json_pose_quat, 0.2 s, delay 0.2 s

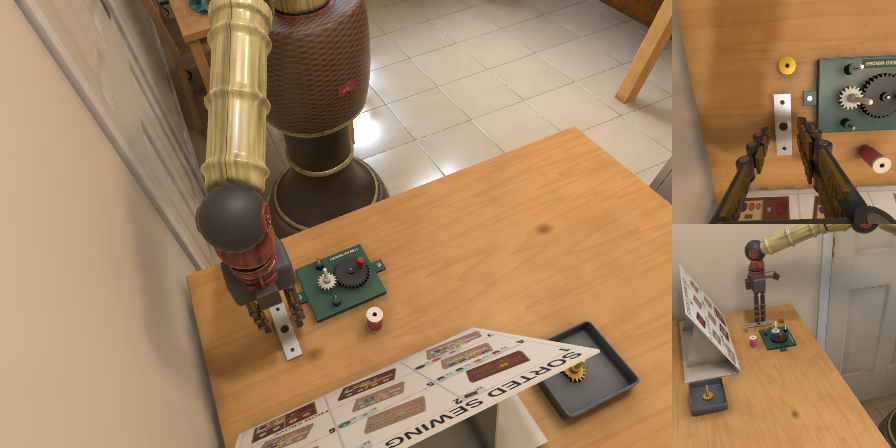R 678 -531 52, 0 1 -100, 27 96 1, 39. Camera 1016 -604 714, -52 32 -79, 62 78 -9
{"arm": {"position": [0.678, -0.531, 0.052], "rotation": [0.001, -0.135, -0.991, -0.003], "gripper": 0.039}}

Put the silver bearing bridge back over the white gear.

{"arm": {"position": [0.677, -0.532, 0.040], "rotation": [0.001, -0.134, -0.991, -0.003]}}
